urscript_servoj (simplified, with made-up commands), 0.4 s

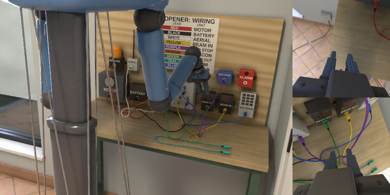R joints 16 9 118 -11 -105 -8, 506 -376 210, 31 -28 -91, -25 -95 20, 27. L joints 25 -15 139 9 -103 -21, 370 310 184, 39 0 -92, 1 -100 0, 27. Torso joints 778. Base. Camera -986 -597 699, 89 32 -34, 35 -94 3
right: servoj([0.2712, 0.1629, 2.0604, -0.1907, -1.8317, -0.1412])
right: rq_move(182)
left: servoj([0.4330, -0.2665, 2.4334, 0.1651, -1.8000, -0.3602])
left: rq_move(183)
set_torso([0.778])
set_base([0.000, 0.000, 0.0000])

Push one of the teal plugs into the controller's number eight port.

right: servoj([0.4608, 0.0556, 2.1742, -0.2419, -1.8895, 0.1901])
left: servoj([0.4320, -0.2656, 2.4328, 0.1646, -1.8003, -0.3594])
set_base([0.000, 0.000, 0.0002])
